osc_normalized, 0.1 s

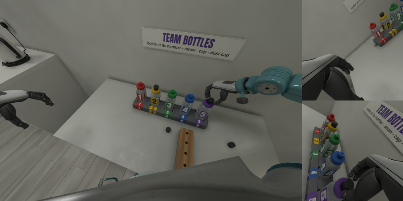R 394 -377 220, 0 0 -100, 96 27 0, 36, tips 16 21 124, 21 72 125, 4 72 125. L 397 373 293, 0 0 -100, -90 43 0, 85, tips 15 3 124, 21 -97 125, 4 -97 125. Base. Camera 128 -13 620, 61 -11 -78, -18 -98 0

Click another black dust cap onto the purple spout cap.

[0.001, 0.003, -0.004, 0.000, 0.000, 0.000, 0.42, 0.000, 0.000, 0.000, 0.000, -0.006, 0.000, 0.000, -0.006, 0.000, 0.000, 0.000, 0.000, 0.000, 0.000, 0.000, -0.76, 0.000, 0.000, 0.000, 0.000, 0.000, 0.000, 0.000, 0.000, 0.000, 0.000, 0.000, 0.000]
